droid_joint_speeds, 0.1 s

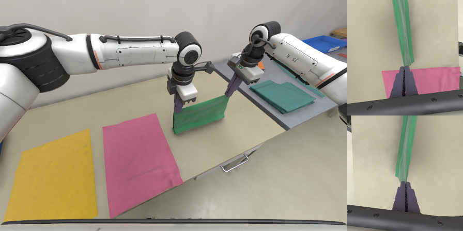R joints 79 35 -69 68 -106 92 -82, 612 -259 980, 13 5 -99, 91 38 14, 2. L joints 96 4 -98 76 89 -85 5, 509 -17 981, 13 6 -99, -91 -39 -15, 3. Torso joints 408. Base. Head 0 50. Camera 147 0 1373, 64 0 -77, 0 -100 0

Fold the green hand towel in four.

[-0.17, 0.23, 0.00, 0.34, 0.00, -0.08, 0.11, 0.99, -0.07, 0.01, -0.04, 0.22, -0.08, 0.05, 0.23, 0.97, 0.000, 0.000, 0.000, 0.00, 0.00, 0.00]
